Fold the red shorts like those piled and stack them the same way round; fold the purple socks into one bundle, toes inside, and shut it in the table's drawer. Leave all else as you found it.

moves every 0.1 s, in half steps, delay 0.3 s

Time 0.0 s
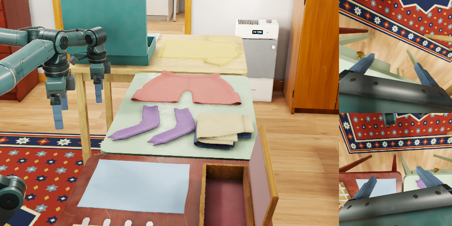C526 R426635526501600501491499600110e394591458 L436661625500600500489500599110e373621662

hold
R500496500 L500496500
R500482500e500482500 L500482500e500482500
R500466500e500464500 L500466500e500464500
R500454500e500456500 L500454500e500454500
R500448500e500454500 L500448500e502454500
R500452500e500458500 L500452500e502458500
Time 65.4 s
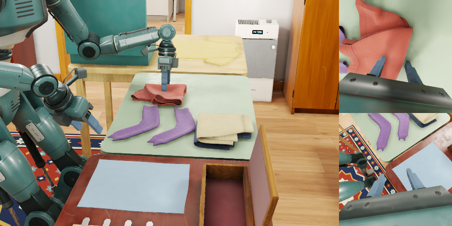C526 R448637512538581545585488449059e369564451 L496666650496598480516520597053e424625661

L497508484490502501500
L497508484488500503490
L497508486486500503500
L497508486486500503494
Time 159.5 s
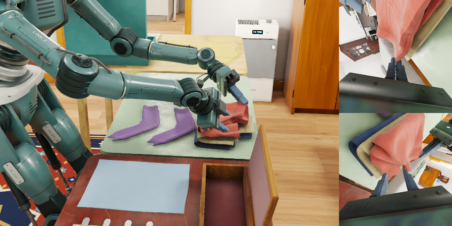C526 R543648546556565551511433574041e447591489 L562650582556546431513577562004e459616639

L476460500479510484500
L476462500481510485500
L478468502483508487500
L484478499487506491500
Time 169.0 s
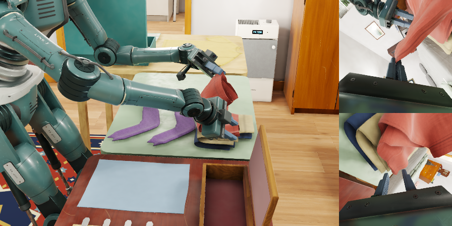C526 R549654541563563546514433573035e447594493 L542624583546501411564569534004e443627646

R500504502500500500493
R498502496
R500502496500500500492
R500502496
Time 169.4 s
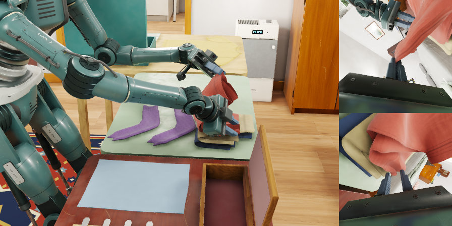C526 R550654546563563546514433573026e449595497 L542624583546501411564569534004e443627646

R498502498500500500489
hold
R500502498
R500500498
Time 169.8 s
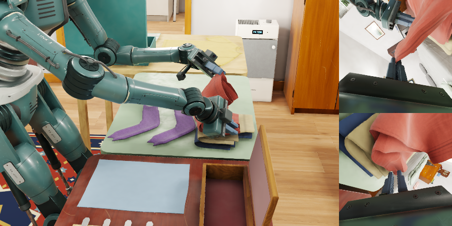C526 R550655545563563546514433573011e449595497 L542624583546501411564569534004e443627646

hold
hold
hold
hold
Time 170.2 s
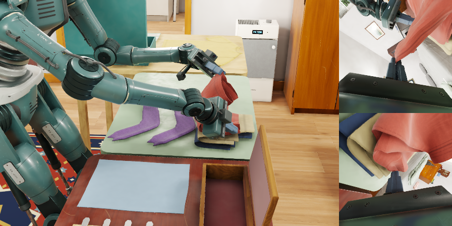C526 R550655545563563546514433573000e448595497 L542624583546501411564569534004e443627646

R500494498
R498488496
R498480494
R496476498
R497482516
R499494532e513484509
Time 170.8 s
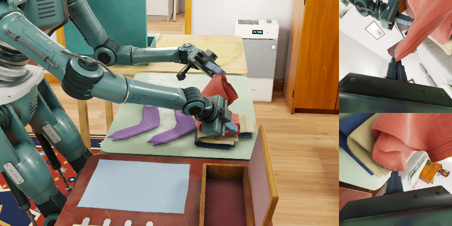C526 R549654544563563546514433573000e448594495 L542624583546501411564569534004e443627646

R498504530e511492513
R500510520
R499522508
R500532504
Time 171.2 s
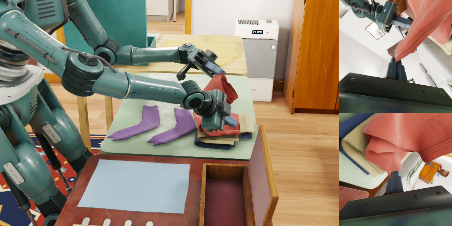C526 R549650547563563546514433573000e450591494 L542624583546501411564569534004e443627646

R500530502
R500520500
R498512498
hold
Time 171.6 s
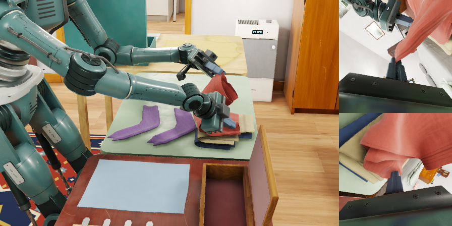C526 R549655550563563546514433573000e450593498 L542624583546501411564569534004e443627646

hold
hold
R498512496
R497512492
R497512486
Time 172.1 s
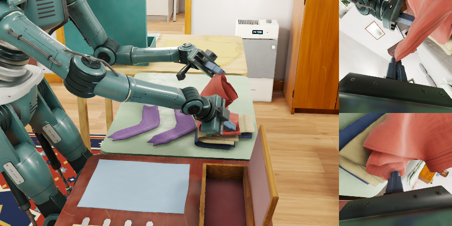C526 R549656550564562546513433573000e450595499 L542624583546501411564569534004e443627646

R496512478
R496510474
R496512470 L500500500
R494512470
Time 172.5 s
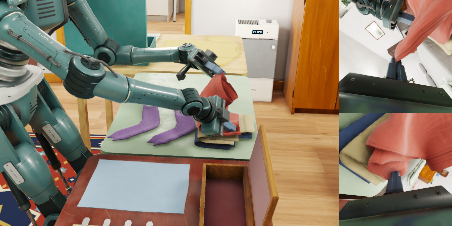C526 R549656549564562546513432573000e449595498 L542624583546501411564569534004e443627646

R494514472
R494516478
R497516482
hold
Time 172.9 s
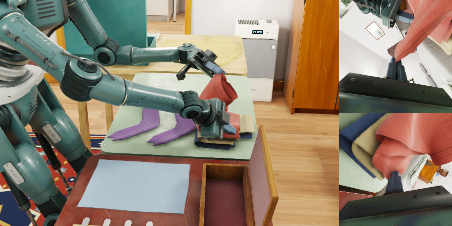C526 R548656544564562546513432572000e448596496 L542624583546501411564569534004e443627646

hold
hold
R497512488 L502502494500500502500
R497506488 L503504488498502502500
R497496490 L506508479496506504500
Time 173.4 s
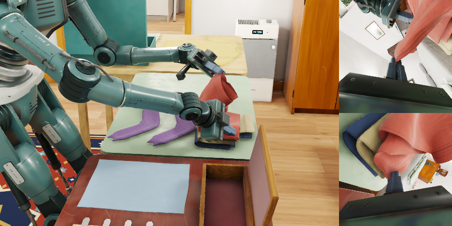C526 R548656543564561547512432572000e447596495 L542624583546501411564569534004e443627646

R496484494 L510512473496510506500
R496474500 L514514469497510508500
R496470502 L516518469495510510500
R493476509 L518522471495510512500
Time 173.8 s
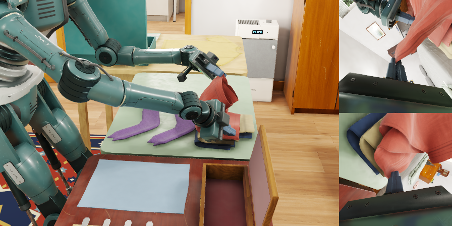C526 R548656542563562546513433573000e447595494 L543625580544500410563571531004e444626644

R491480513 L520526476495508514500
R487486519 L519526480497506512500
R485490519 L517524487499504510500
R487494515 L513518491499504508500
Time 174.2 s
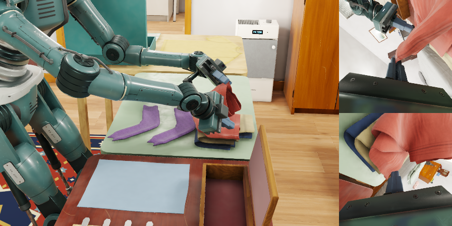C526 R546650543563563546514433573000e447591490 L546630573537500407559577524004e452622639

R493496511 L510512495498502506500
hold
R498500502
hold
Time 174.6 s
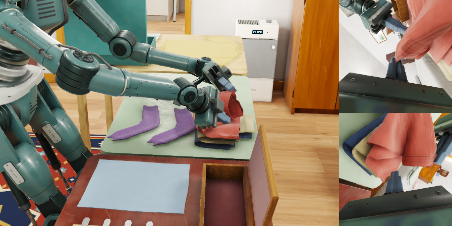C526 R544648547563563546514433573000e448588488 L550634571534501406554582520004e459616634

hold
R498500504
R497498508
R493496519
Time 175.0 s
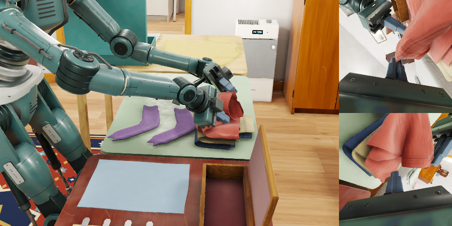C526 R544648547563563546514433573000e448588488 L550635570534501406554582520004e460615634

R490496527
R491496533
R493498537e509498513
R495500539
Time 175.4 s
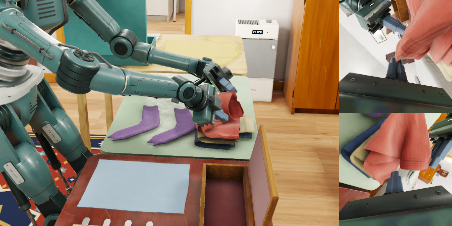C526 R542647550563563546514433573000e448588488 L550635571534501406554582520004e460615634

R499504538
R499514534
R500520530
R501524518
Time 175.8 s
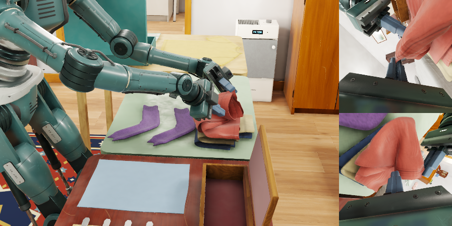C526 R541647558563563546514433573000e449588490 L550635571534501406554582520004e460615634

R503524508
R502522502
R500514500
hold
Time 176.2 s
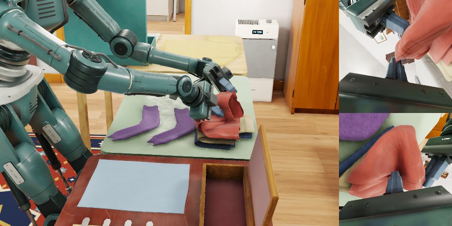C526 R541651563563563545514433573000e450591496 L550635571534501406554582520004e460615634

R500502498
hold
hold
hold
R502502498
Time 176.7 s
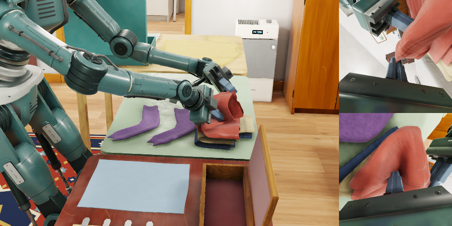C526 R542654563563563545514433573000e450592497 L550635571534501406554582520004e460615634

R502504496
R503506492
R505508486
R509506481
R510506477
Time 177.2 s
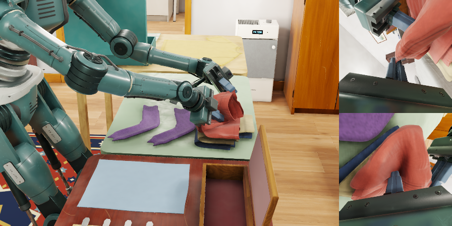C526 R542654563563563546514433573000e450592497 L550635571534501406554582520004e460615634

R512506473
R512506473
R510506475
R508506479
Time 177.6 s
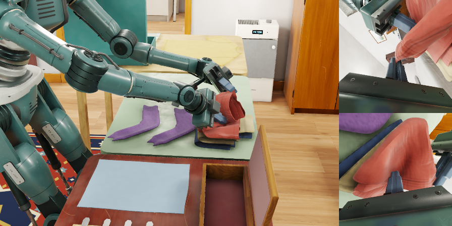C526 R543655559563562546513433573000e451591497 L550635571534501406554582520004e460615634

R507506481
R505506488
R503508492
hold
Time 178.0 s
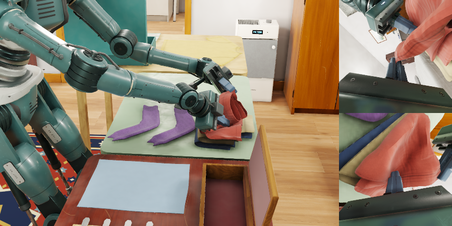C526 R545655555563562546513433573000e451591497 L550635571534501406554582520004e460615634

hold
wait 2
L504504500500498502500
L510508501502496506500
L518512505507492511500
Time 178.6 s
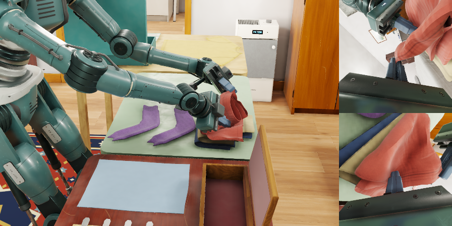C526 R546655555563562546513433573000e451591497 L550635571534501406554582520004e460615634

L527518510509488515500
L529524512511486517500
L529528514516484519500
L529530516520482519500
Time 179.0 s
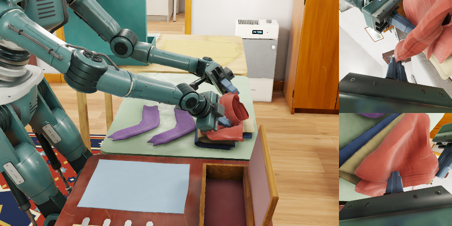C526 R546655555563562546513433573000e451591497 L553637571538506408548584525004e460615634

L525530518521480516500
L522532520521480516500
L520534519521482516500
L517536517521486516500
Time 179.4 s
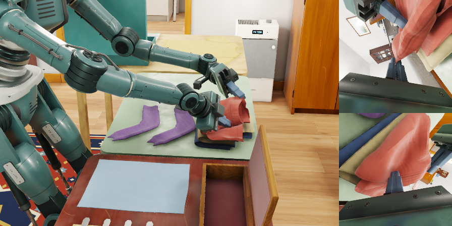C526 R546655555563562546513433573000e451591497 L559642575547523415532585541004e461614636

L515536517523488516500
R500506496 L511536515521488516500
L509530511519490515500
L505524510513494509500
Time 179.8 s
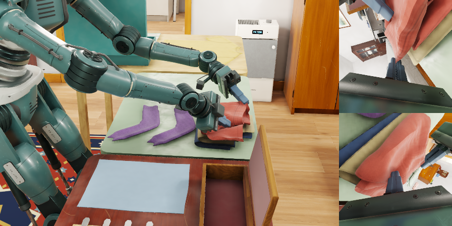C526 R546655555563562546513433573000e451591497 L563650579553542426516580557004e462613638

L504514506508496505500
hold
hold
hold
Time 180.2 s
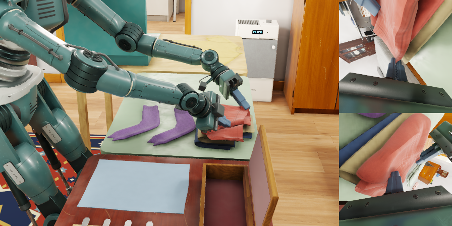C526 R546655555563562546513433573000e451591496 L564655581553554435506574567004e464611638

hold
hold
L500502500
hold
hold
L502502500
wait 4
